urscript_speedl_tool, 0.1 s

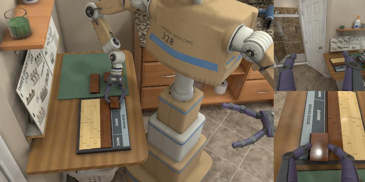R -106 1084 1011, -6 84 -54, -98 -14 -11, 43, tips 0 -30 146, 0 30 146. L 295 652 516, -100 7 2, 2 -2 100, 126, tips 0 75 146, 0 -74 147. Base. Camera 1119, 1 71 71, 100 -1 0

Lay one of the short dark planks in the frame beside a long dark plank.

speedl(in_tool([0.000, 0.000, 0.000, 0.00, 0.00, 0.00]), a=5) # right
rq_move(196) # right
set_thumb([0.000, -0.127, 0.040]) # right
set_index([0.000, 0.174, 0.069]) # right
speedl(in_tool([0.000, 0.000, 0.000, 0.00, 0.00, 0.00]), a=5) # left
rq_move(0) # left
set_thumb([0.000, 0.000, 0.000]) # left
set_index([0.000, 0.000, 0.000]) # left
set_base([0.000, 0.000, 0.00])
